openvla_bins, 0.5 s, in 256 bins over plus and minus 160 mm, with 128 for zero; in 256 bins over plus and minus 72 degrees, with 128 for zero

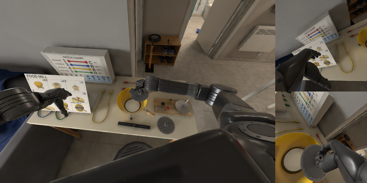R 15 4 699, 0 58 81, -40 -74 53, 15, tips 15 29 124, 23 60 125, 6 59 125, -10 42 59, -22 40 54. L -351 62 495, 0 58 81, 27 78 -56, 96, tips 15 12 123, 21 -106 124, 4 -106 125, -13 -107 122, -28 -104 102. Base. Head -16 54. Camera 1467, 0 -58 -81

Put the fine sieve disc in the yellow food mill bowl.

92 169 152 128 126 126 2 128 128 128 128 128 128 128 128 128 128 128 128 128 128 128 127 128 128 128 128 128 255 128 128 128 128 128 128 128 128 128 128 128 128 128 128 128 128 128 128 128 128
